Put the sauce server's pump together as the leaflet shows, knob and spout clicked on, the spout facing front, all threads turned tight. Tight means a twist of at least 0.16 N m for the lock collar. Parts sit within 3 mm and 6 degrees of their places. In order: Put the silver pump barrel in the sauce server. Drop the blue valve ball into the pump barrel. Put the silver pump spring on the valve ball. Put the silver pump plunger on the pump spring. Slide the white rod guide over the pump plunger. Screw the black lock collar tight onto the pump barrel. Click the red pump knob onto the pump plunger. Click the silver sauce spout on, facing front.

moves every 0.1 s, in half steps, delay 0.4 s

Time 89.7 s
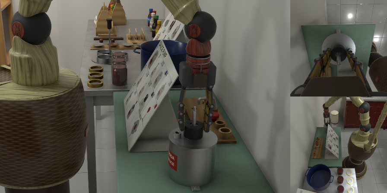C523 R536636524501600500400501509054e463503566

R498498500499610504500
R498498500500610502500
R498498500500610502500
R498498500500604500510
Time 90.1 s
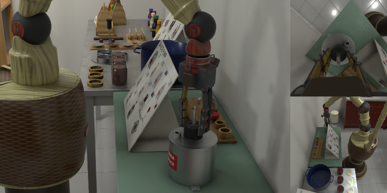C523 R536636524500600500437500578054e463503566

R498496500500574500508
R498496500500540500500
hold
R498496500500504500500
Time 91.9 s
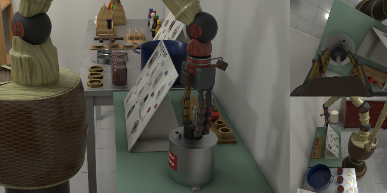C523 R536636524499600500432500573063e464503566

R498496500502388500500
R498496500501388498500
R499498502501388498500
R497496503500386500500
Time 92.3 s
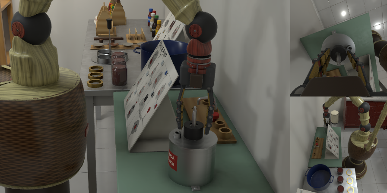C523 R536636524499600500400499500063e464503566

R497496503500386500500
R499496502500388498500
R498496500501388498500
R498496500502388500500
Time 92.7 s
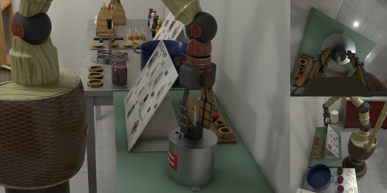C523 R536636524500600500431500428063e464503566

R498496500500386500500
R499498502500386498500
R499496504501388498500
R497496503502388500500
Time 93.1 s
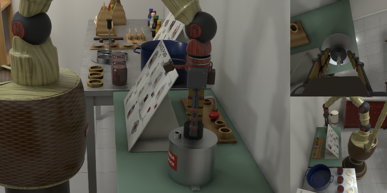C523 R536636524500600500506500400063e464503566

R498496500500386500500
R499498502500386498500
R499496502501388498500
R497496503502388500500
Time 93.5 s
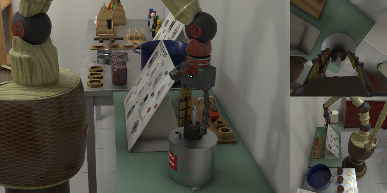C523 R536636524500600500577500436063e464503566

R498496500502388500500
R499496502500394498488
R499496502500424498500
R497496503500460500500
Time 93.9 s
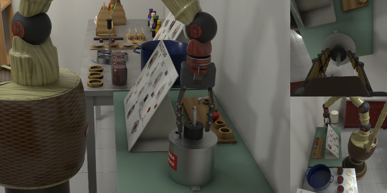C523 R536636524500600500599500512063e464503566

R497496503500486500500
R499496502500496500500
hold
hold
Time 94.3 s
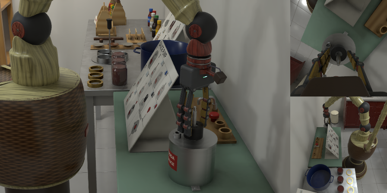C523 R536636524500600500572500569062e464503566

hold
hold
R498498500500544500500
R498498500500588500500
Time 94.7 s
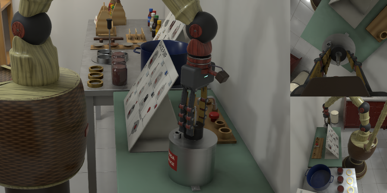C523 R536636524500600500569500572054e464503566

R498498500498608500500
R498498500498608500500
R496498501499608502500
R498498500499608502500
R498498500499608502500
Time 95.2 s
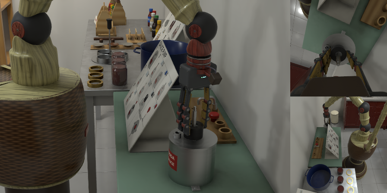C523 R536636524500600500595500530054e464503566

R498498500499608502500
R498498500500608502500
R499498502500608502500
R499498502500608502500
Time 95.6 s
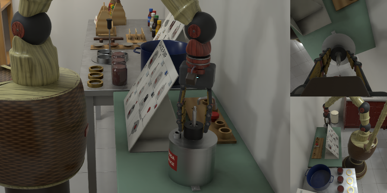C523 R536636524500600500589500454054e463503566

R499498502500604502500
R498498500500580500500
R498498500500556500500
R498498500500542500500
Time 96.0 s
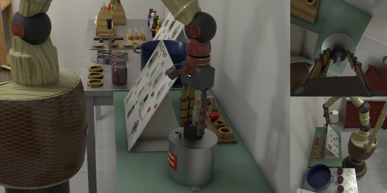C523 R536636524500600500531500405054e464503566

R499498502500538500500
R499498502500524500500
hold
hold
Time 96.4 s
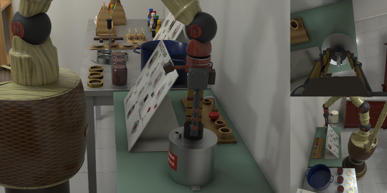C523 R536636524500600500485500401054e464503566

R499498502500502500512
hold
R499496502500500500500
hold
hold
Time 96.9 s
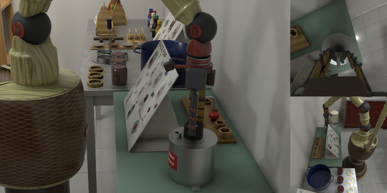C523 R536636524500600500475500403054e464503566

R496496501
hold
hold
hold
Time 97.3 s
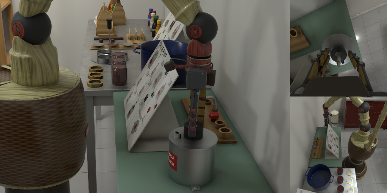C523 R536637524500600500475500403066e464503566

R499472502
R501450504
R520446505499496496500
R540464511498490492500
R569484522497480488500
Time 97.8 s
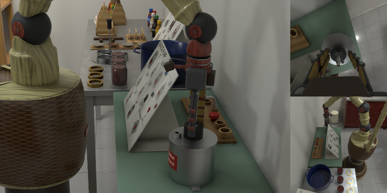C523 R536636524500600500475500403066e463503566

R590498537498474482482
R592508553499468478500
R581510562500466475500
R565512570500466475500
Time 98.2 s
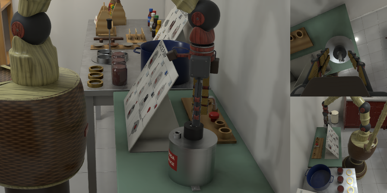C523 R542627525503600499480500402066e463501568

R554514575502466475500
R543518580504466476500
R535520582506466476500e516510515
R527520584507466478500e514512513
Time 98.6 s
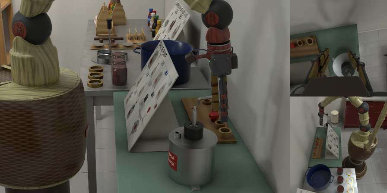C523 R561630536517598501503500400063e468504572

R519520586507464480500e514514513
R510524590508462482500
R507522593508462484500
R498526597507462488500
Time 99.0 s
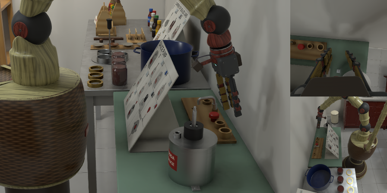C523 R570634552532594509527500404048e470505576

R490532601506460492500
R481538606503460497500
R475540607502460500500
R468544603502464500500
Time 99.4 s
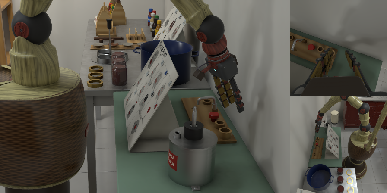C523 R573639571538590522551500414048e471508579

R465546589502468500500
R467544566502476500500
R476536543502484500500
R486520520
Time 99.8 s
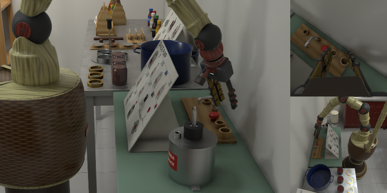C523 R570648593531589533573500432048e475513586

hold
hold
hold
hold
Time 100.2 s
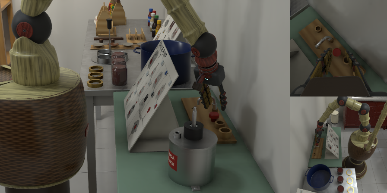C523 R564657606526589538583500444048e477517589

hold
R499498496
hold
hold
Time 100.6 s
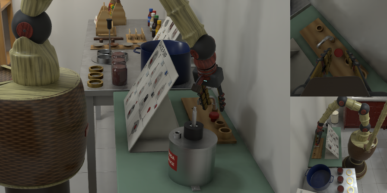C523 R564657606526589539583500444048e477517589

R498496499
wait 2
R499518502
R500536508
R500546510
R504536507
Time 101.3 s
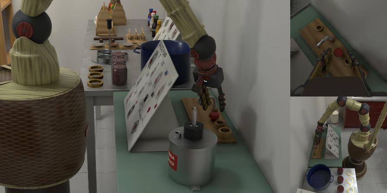C523 R564657606526589539583500444048e477517589

R501518504
hold
R496496499
R496498499500500498481
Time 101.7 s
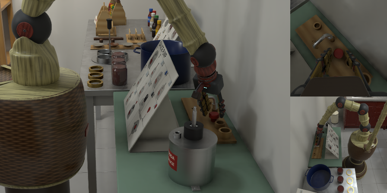C523 R565666607526589539583501444048e481523589

R498498499
hold
R500496498
hold
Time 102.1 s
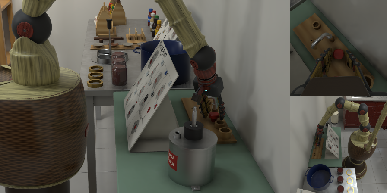C523 R565667608526589538583500444048e481524589

hold
hold
hold
R498496499500500500492
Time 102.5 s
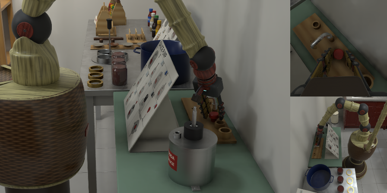C523 R565667608526588538583500444038e481524589

hold
hold
hold
hold
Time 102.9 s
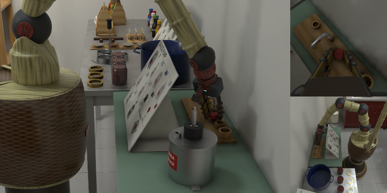C523 R565667608526589538583500444036e481524589

hold
R500474498502502500500
R500450494500506500500
R507422480500514500500
R510410465500522500500
R516404449500528500500
R515408436500532502500
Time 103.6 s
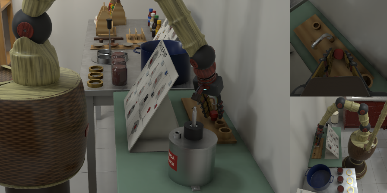C523 R566662607527588538582500442036e479521589

R513414429500536502500
R510420423500538502500
R501428423500538500500
R497434420498540500500
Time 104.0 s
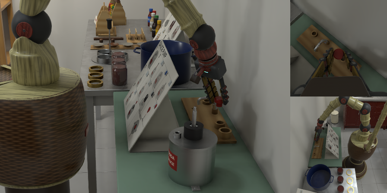C523 R568644598534588532569500428036e471509588

R488440419498540500500
R482446418498538500500
R473454418498538500500
R465460418499538502500
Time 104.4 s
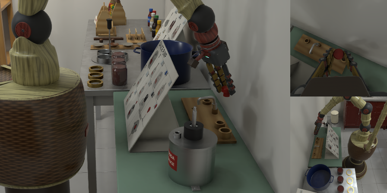C523 R569629582542588522547500412036e462500585

R458464416500540502500
R452468415500540500500
R444472417498540500500
R436478417499538502500
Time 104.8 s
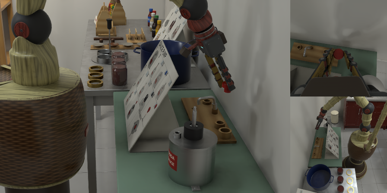C523 R564619565546588510521500402036e453494583

R430482417499538502500
R427484415499538502500
R428486417498534500500
R433488422498528500500
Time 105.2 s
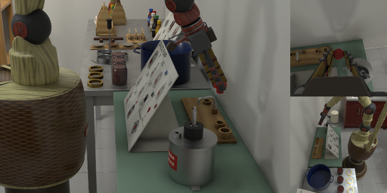C523 R553613548547588497493501400036e444489582

R448496439499522502500
R467500457499514502500
R484504477499508502500
hold
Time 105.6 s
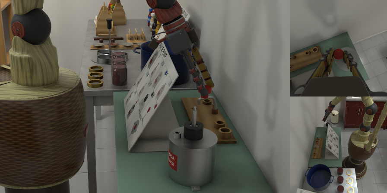C523 R539611531546588486470501405036e436485581

R496498501
hold
R496496501
hold
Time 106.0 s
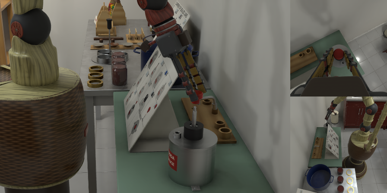C523 R535611524543588483463500407036e435485580

R498500500
R498504500500500498500
R498508500
R496514501
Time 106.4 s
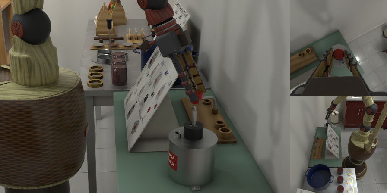C523 R535611524543588483463500407036e435485580

R496516501
R498518500
R498516500
R497516503
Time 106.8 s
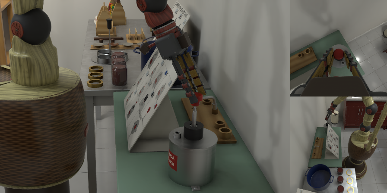C523 R535613524544588483463500407036e436486580

R495514503
R493518504
R495522503
hold
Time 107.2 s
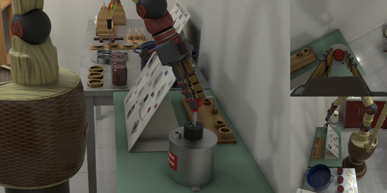C523 R535617524544588482463500407036e438487579

hold
hold
hold
R496508501500500502500
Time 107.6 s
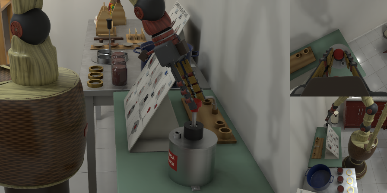C523 R534617525545587482463500407036e438487579

R498500499500500500516
R498498499
hold
hold
R496496501
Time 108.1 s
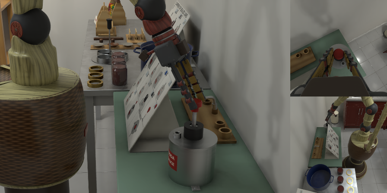C523 R535617524545587482463500407036e438487579

hold
hold
hold
hold
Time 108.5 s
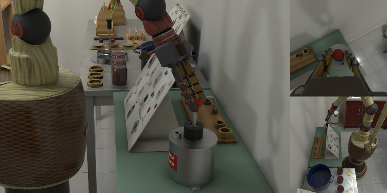C523 R535618524545587482463500407051e437487579

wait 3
R497496503
hold
hold
R499498502
hold
R496494501
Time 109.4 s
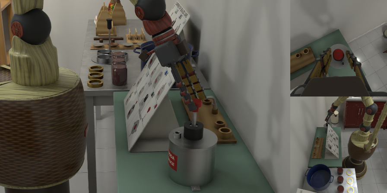C523 R534617524545587482463500407052e437487579

R489476505
R484458508
R485448516
R492454527
R515472550500498502500
R536490571501496504474
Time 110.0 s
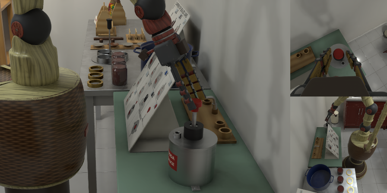C523 R534615525545587482463500407052e434485581

R550500586501494504500
R554502594501490504500
R553504596503488503500
R553508596503486503500
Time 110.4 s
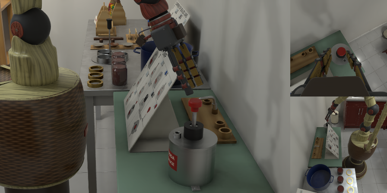C523 R534607533545588482464500407052e432483585

R552512594503484505500
R550518595503484505500
R549524595503482505500
R547530596503482505500
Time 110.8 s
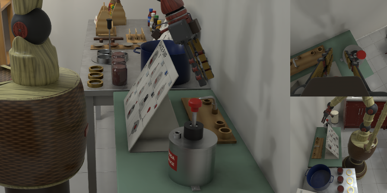C523 R546609552543589486470499405034e438484589

R542536593503482505500
R535544590503482505500
R528554586503482503500
R521564583503484503500
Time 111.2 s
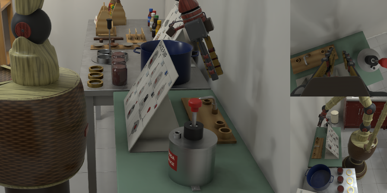C523 R557614571540591491481499402026e449488592

R509574578503484503500
R501578572503484503500
R492580566501486504500
R488572561501488504500
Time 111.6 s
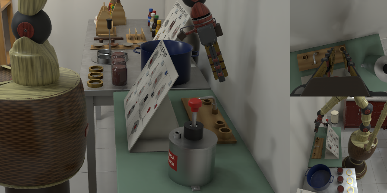C523 R565624590536593497493499400026e460494597

R488554550502492501500
R491536537502494500500
R492516518
R497502505
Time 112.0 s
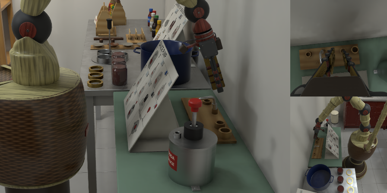C523 R566641606533594500504499400026e470501603

hold
hold
hold
hold
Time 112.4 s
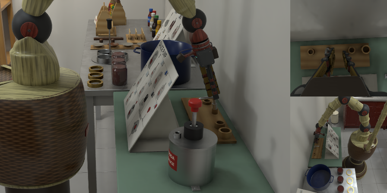C523 R565648613533594502507499400026e472504605

R497496497
R499496494
hold
hold
hold
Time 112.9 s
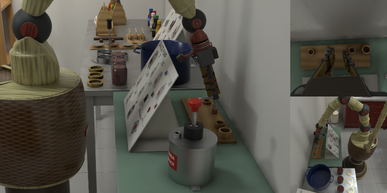C523 R565648613533594502507500400026e472504605

R496500517
R497502538
R497506552
R497510552
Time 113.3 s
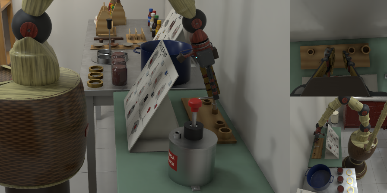C523 R565648612533594502507500400026e473504604

R500524541
R503534528
R503538514
R503530503
